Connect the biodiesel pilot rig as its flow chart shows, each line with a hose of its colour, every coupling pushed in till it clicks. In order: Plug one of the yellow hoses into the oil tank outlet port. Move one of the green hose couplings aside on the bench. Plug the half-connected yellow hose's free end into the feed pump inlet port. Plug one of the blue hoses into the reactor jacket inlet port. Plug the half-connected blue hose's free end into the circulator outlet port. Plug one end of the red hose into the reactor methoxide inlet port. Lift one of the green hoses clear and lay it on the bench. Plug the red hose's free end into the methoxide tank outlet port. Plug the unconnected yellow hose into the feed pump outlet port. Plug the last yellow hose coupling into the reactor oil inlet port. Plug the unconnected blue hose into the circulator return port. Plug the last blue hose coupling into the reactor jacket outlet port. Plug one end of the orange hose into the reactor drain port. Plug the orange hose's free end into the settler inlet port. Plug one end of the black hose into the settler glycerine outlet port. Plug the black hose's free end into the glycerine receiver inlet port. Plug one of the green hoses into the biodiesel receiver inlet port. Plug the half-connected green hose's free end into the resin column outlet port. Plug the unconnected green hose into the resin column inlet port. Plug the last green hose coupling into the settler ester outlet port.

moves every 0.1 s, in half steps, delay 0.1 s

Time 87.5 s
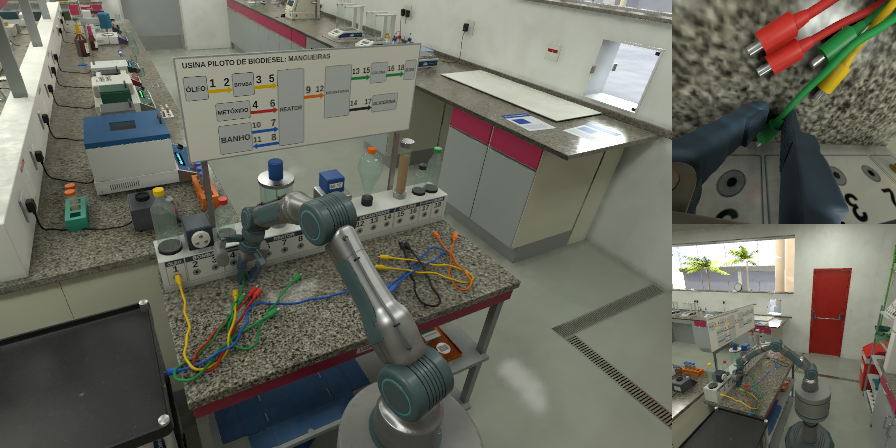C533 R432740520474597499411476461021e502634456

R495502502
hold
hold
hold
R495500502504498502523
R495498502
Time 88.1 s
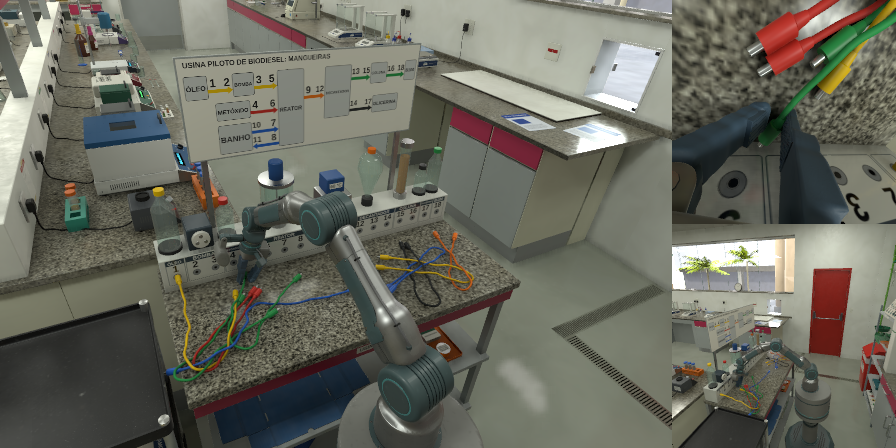C533 R432740520474596498411475461019e502634456

hold
hold
hold
hold
hold
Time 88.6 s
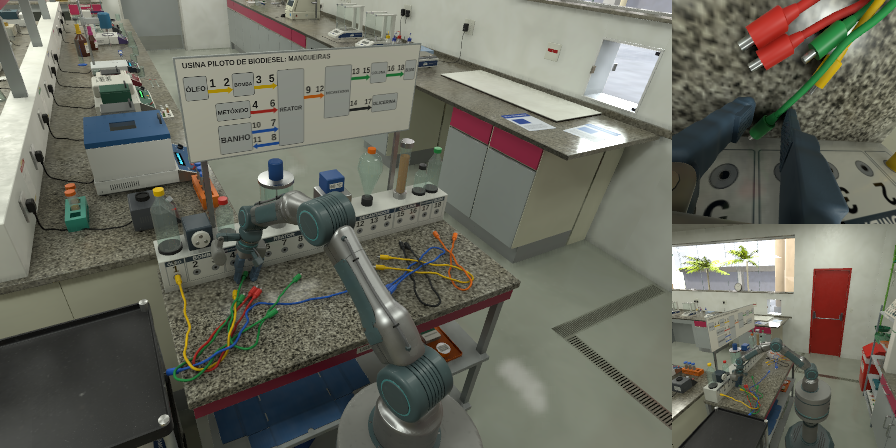C533 R430739520474596500411476461037e501634456

hold
R512492503
R513472501
R516452498501498498500
R519438493501496494500
R521444496500496489500
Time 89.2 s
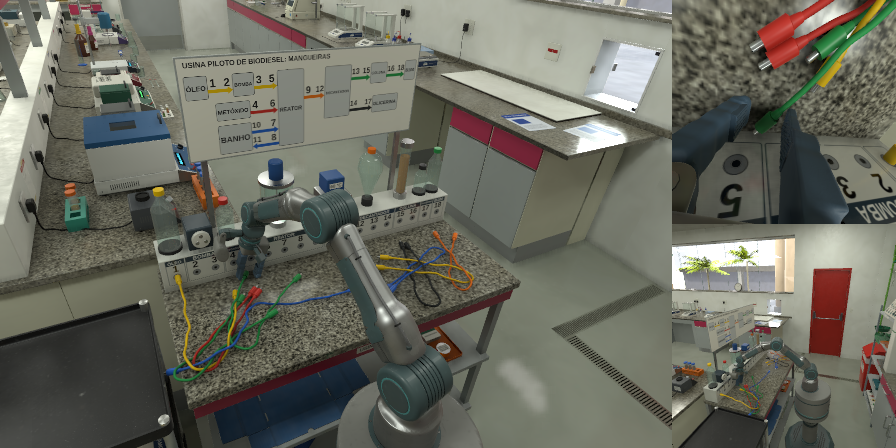C533 R432734521474597500411476461042e504631454

R523458502501496487500
R522470504501498487500
R521476503502498487500
R513484502
hold
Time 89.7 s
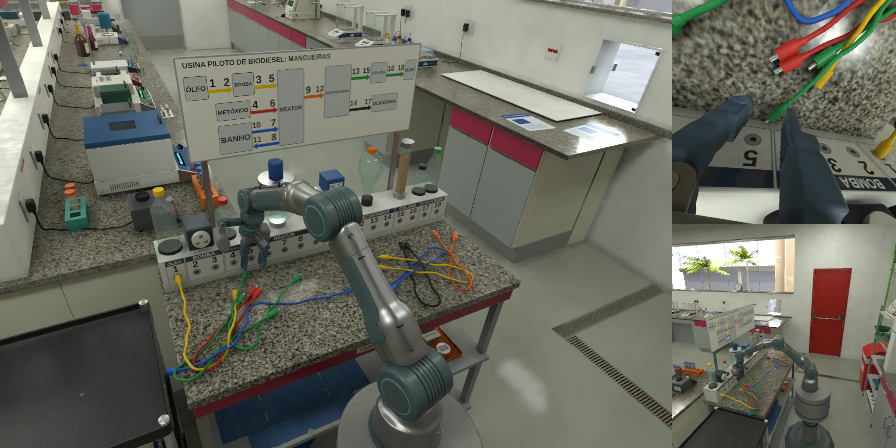C533 R437724521484599500410486458042e505628452

R503498499
hold
hold
R500502491500508500483
R497506483500518500500
R492508479500526500500
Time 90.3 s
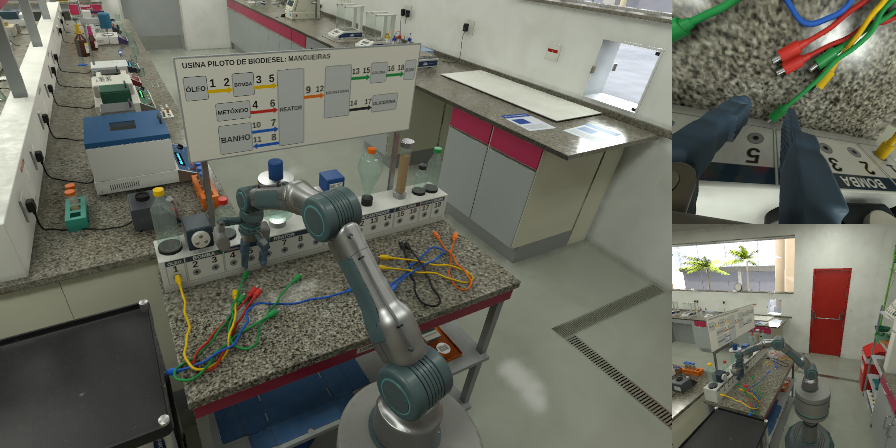C533 R438724521486599500410487459042e504628452

R489508480499528502500
R486514480499534502500
R485516481499538502500
R486518480500534500500
R488522484500528500500
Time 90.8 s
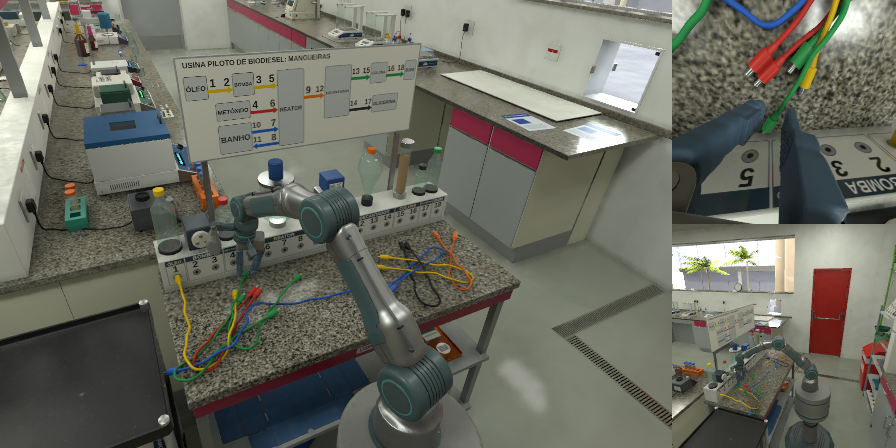C533 R434728516486599504402486486025e503627449

R493532491500518500500
R498540498500510502500
R500538500
R502526500
R502512500
